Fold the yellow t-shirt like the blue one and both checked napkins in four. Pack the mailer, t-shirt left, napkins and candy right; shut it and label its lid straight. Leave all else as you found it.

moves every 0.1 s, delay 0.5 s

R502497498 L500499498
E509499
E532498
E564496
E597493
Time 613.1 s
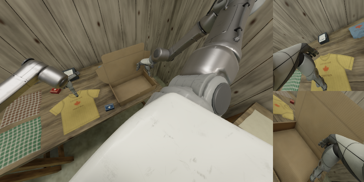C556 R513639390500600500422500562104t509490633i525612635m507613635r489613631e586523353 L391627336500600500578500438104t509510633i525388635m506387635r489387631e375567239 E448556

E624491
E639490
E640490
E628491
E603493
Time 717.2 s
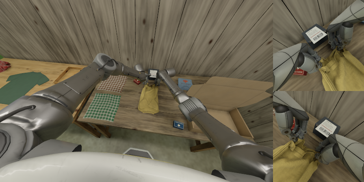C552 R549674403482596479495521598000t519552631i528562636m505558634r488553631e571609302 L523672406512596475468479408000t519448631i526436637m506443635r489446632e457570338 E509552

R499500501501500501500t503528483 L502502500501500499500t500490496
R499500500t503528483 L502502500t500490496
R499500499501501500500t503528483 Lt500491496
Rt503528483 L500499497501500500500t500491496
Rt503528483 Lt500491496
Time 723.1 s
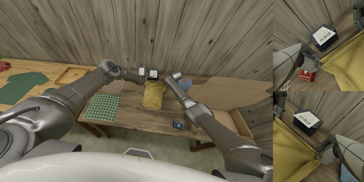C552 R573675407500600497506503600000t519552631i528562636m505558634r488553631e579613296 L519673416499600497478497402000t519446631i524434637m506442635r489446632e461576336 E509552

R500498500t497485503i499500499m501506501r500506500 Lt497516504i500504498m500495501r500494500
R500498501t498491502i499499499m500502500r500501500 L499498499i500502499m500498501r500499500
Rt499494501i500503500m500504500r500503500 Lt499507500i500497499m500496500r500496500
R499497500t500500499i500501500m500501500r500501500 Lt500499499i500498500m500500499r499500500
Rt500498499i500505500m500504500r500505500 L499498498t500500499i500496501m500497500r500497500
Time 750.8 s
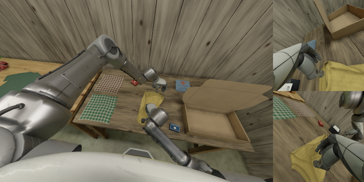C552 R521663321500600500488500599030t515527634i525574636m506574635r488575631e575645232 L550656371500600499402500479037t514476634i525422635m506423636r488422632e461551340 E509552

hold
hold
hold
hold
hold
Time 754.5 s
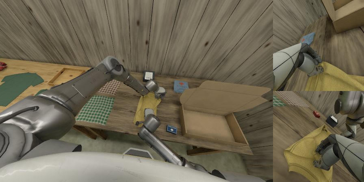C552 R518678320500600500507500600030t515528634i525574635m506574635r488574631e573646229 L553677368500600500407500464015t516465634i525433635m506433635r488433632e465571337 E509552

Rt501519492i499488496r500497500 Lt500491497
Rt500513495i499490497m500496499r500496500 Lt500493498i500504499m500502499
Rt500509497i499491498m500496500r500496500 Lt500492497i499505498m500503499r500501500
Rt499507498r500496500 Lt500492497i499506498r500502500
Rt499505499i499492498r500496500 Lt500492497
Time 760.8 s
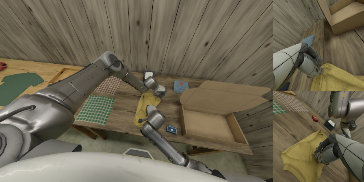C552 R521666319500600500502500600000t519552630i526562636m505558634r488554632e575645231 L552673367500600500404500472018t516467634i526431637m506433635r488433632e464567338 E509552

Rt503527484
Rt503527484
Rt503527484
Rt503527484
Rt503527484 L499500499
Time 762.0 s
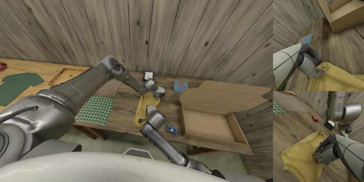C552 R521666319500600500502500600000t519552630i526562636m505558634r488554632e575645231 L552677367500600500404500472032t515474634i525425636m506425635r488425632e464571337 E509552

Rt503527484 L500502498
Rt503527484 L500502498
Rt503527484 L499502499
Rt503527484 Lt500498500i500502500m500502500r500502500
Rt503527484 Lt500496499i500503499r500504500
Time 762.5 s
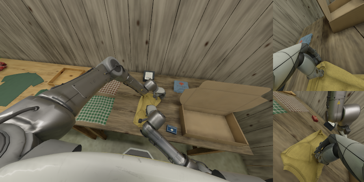C552 R521666319500600500502500600000t519552630i526562636m505558634r488554632e575645231 L552679367500600500404500472032t515474634i525425636m506425635r488425632e465572337 E509552

Rt503527484 Lt500499500i500502500m500501500r500502500
Rt503527484 Lt500499500i500501500r500502500
Rt503527484 Lt501488498i499506499m500503499r500504500
Rt503527484 Lt502476493i499513496m500507498
Rt503527484 Lt504466486i498519493m500511496r500504500
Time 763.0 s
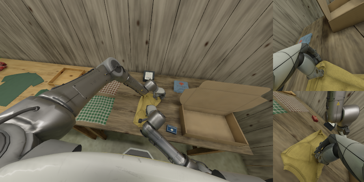C552 R521666319500600500502500600000t519552630i526562636m505558634r488554632e575645232 L552679367500600500404500472030t515473634i525426636m506426635r488426632e465573337 E509552

Rt503527484 L500501499t502473488i499515495m500510497r500504500
Rt503527484 Lt500486494i499509497m500505499
Rt503527484 L500500499t500490497i499508498r500503500
Rt503527484 L499501499t499495499i499507499m500502501r500503500
Rt503527484 L499502499t498500501i499505500m500501501r500504500
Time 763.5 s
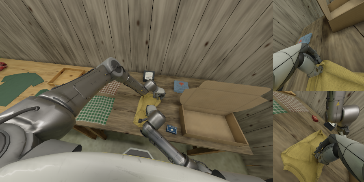C552 R521666319500600500502500600000t519552630i526562636m505558634r488554632e575645232 L552680367500600500404500472005t518456630i524437633m506432634r488432632e465573337 E509552

Rt503527484 Lt498503502i500503500
Rt503527484 Lt498504502r500503500
Rt503527484 Lt499504502i500501500
Rt503527484 L498502498t498505502i500500501m500499501r500500499
Rt503527484 Lt498508503i500497501m500497501r500495500
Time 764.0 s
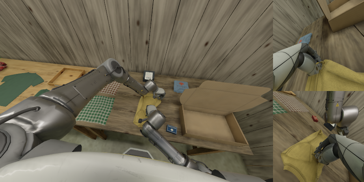C552 R521666319500600500502500600000t519552630i526562636m505558634r488554632e575645232 L552680367500600500404500472000t519452630i524437634m507437634r488437632e465574337 E509552

Rt503527484 Lt498511503i501495501m500496501r500493500
Rt503527484 Lt498511503i501494501r500494500
Rt503527484 L499502499t498512503m500497501
Rt503527484 Li500499500m500501500r500501500
Rt503527484 Lt498510503
Rt503527484 Lt499506502i500502500r500501500
Rt503527484 Lt499501501i500502500r500503500
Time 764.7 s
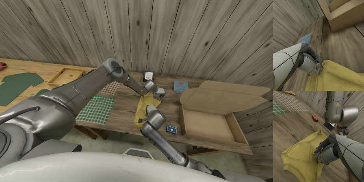C552 R521666319500600500502500600000t519552630i526562636m505558634r488554632e575645232 L552680368500600500404500472004t518456632i524437635m507435635r488436631e465574337 E509552

Rt503527484 L497502498t501488496i499509497m500505498r500505500
Rt503527484 Lt502477491i498514495m500508497r500505500
Rt503527484 L499502499t503474488i498515494m499509497
Rt503527484 Lt503473486i497516493m499507497r500502500
Rt503527484 Lt503474487i497516493r500502500
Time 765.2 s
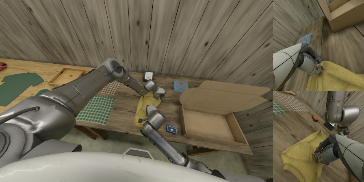C552 R521666319500600500502500600000t519552630i526562636m505558634r488554632e575645232 L552680368500600500404500472009t517460633i525435635m507435635r488435631e465573337 E509552

Rt503527484 L500501499t502477488i498515494
Rt503527484 L500502499t502479490m500504499
Rt503527484 Lt501482492i498514495m500503499r500501500
Rt503527484 Lt502481491i497515495m500504499
Rt503527484 Lt503472485i497520492m500507497r500501500
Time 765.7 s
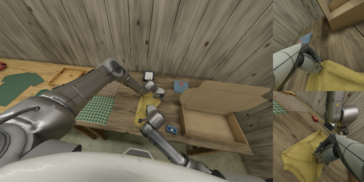C552 R521666319500600500502500600000t519552630i526562636m505558634r488554632e575645232 L552680367500600500404500472000t518453632i524438634m506442633r488440631e465574337 E509552

Rt503527484 Lt503470484i497521491r500501500
Rt503527484 L499502498t504469483m500507497r500501500
Rt503527484 Lt503471484m500508497r500502500
Rt503527484 Lt503472484m500509496
Rt503527484 Lt503473484i490516493r500502500
Rt503527484 Lt503473484
Rt503527484 Lt503473485i492518492
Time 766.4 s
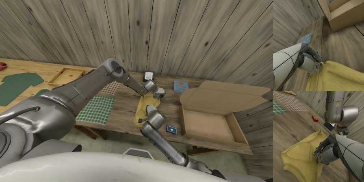C552 R521666319500600500502500600000t519552630i526562636m505558634r488554632e575645232 L552680368500600500404500472000t519449631i530442634m506443633r489443631e465574336 E509552

Rt503527484 Lt503474485i494522490
Rt503527484 Lt503474485
Rt503527484 Lt503474484m500510495
Rt503527484 Lt503474484
Rt503527484 Lt503474484
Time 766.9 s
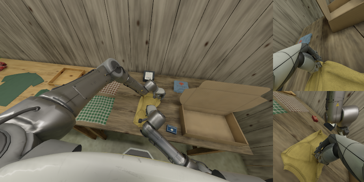C552 R521666319500600500502500600000t519552630i526562636m505558634r488554632e575645232 L552680367500600500404500472000t519447630i527439635m506443634r489445631e465574337 E509552

Rt503527484 Lt503474484
Rt503527484 Lt503474484
Rt503527484 Lt503474484
R501498499501499500500t503527484 L499501499500501500500t503474484
R504496499501498500500t503527484 L498498500t503474484
R507494498500498500500t503527484 L498495501500501501500t503474484
R508492497500498500500t503527484 L498492502t503474484
R508491497500498500500t503527484e512497504 L498489501500501500500t503474484
R508491497500497500500t503527484 L497489502t503474484
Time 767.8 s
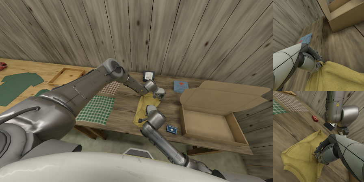C552 R521666319500600500502500600000t519552630i526562636m505558634r488554632e575645232 L552680368501600500404501472000t519446630i529440635m507443634r489446631e465574337 E509552

R507491498500497500500t503527484 L496488503500502500500t503474484
R506490498500497500500t503527484 L495488503t503474484
R506489498500497499500t503527484 L495488503500501500500t503474484
R505489498500497499500t503527484 L495487503500502500500t503474484
R503488499500496500500t503527484 L493486504t503474484
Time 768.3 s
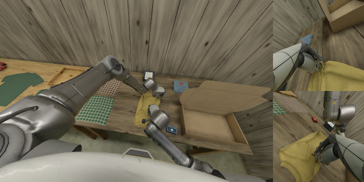C552 R525662318500600500498500600000t519552630i526562636m505558634r488554632e579644231 L551676368500600500403500474000t519446630i529440635m507443634r489446631e465571337 E509552

R501486499500495500500t503527484 L492486505500501501500t503474484
R500485499500495500500t503527484 L492485505500502500500t503474484
R498485499500495500500t503527484 L491484505t503474484
R495483500500494500500t503527484 L488483506500501500500t503474484
R493481501500493500500t503527484 L486483506500501500500t503474484
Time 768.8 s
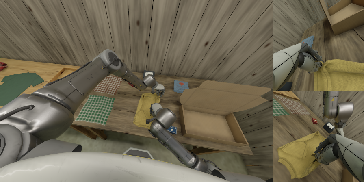C552 R529657318500600500492500600000t519552630i526562636m505558634r488554632e584643233 L549670371500600500403500477000t519446630i529440635m507443634r489446631e463565339 E509552

R491481501500493500500t503527484 L484482508500502500500t503474484
R489480502500493500500t503527484 L482482508t503474484
R487479502500492500500t503527484 L480482508500501500500t503474484
R486478502500492500500t503527484 L479481509499502500500t503474484
R485478502500492500500t503527484 L478480509t503474484
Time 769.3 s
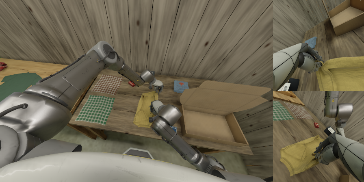C552 R528648318500600501481499598000t519552630i527562636m505558634r488554632e586642238 L544662374500600500402500479000t519446630i529440635m507443634r489446631e459556341 E509552

R484477502500492500500t503527484 L478479508500501500500t503474484
R483477502500492500500t503527484 L477480507500502500500t503474484
R482478502500492500500t503527484 L477480507t503474484
R482478503500492500500t503527484 L477480506500502501500t503474484
R482478503500493500500t503527484e491488530 L477480506t503474484
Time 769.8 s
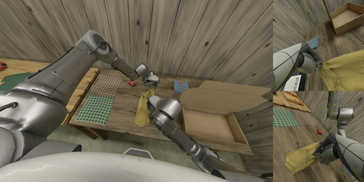C552 R522638319500600501467499594000t519552630i527562636m505558634r488554632e584640249 L534652379500600500402500482000t519446630i529440635m507443634r489446631e452547343 E509552

R480478503500493500500t503527484e499482536 L476479506500501500500t503474484
R477478504500493501500t503527484e499480538 L475480506500501500500t503474484
R475479504499493501500t503527484e499476539 L475480505t503474484
R474479504499493500500t503527484e502471541 L474480505499501500500t503474484
R474478504500493500500t503527484e499470538 L474479506t503474484
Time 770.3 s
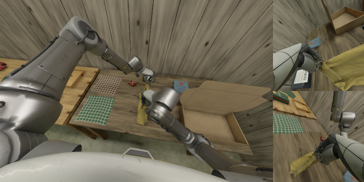C552 R513626321500600501453499588000t519552630i527562636m505558634r488554632e578637264 L522642384500600500401500485000t519446630i529440635m507443634r489446631e443537343 E509552

R473478503500493501500t503527484e496471535 L474480505500501501500t503474484
R473479503500493501500t503527484e499467535 L476480504500502501500t503474484
R474479503500493501500t503527484e500464534 L476480504t503474484e485492496
R476480504500493501500t503527484e496468528 L478480504500501500500t503474484e481497496
R478481503500493501500t503527484e495471523 L479481504500501500500t503474484e482498496
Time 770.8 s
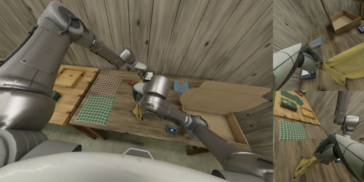C552 R500615324501600500442500582000t519553630i527562636m505558634r488554632e577625285 L508631387500600500401500487000t519446630i529440635m507443634r489446631e433527341 E509552

R480481502500494501500t503527484e495473520 L480482503t503474484e485498496
R483481501500495501500t503527484e494476517 L483482502t503474484e486498496
R485482501500495501500t503527484e496475516 L485483501t503474484e487500496
R485483501501496501500t503527484e497474515 L485484501500501500500t503474484e488501496
R486484501501497501500t503527484e496476513 L486484501t503474484e488501497
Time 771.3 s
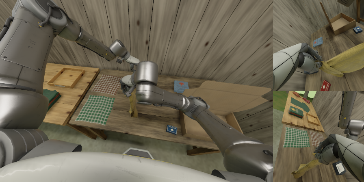C552 R485604326500600500432500573000t519553630i527562636m505558634r488554632e574607303 L495621390500600500401500489000t519446630i529440635m507443634r489446631e424520337 E509552

R487484501500497501500t503527484e497475512 L487485501t503474484e489502497
R488485500500497501500t503527484e497475511 L488485501t503474484e489503497
R489485500500497500500t503527484 L489486501t503474484e490504497
R490486500500497500500t503527484e494484507 L489486501t503474484e491503497
R490487500500497501500t503527484e498479507 L490486500t503474484e494500498
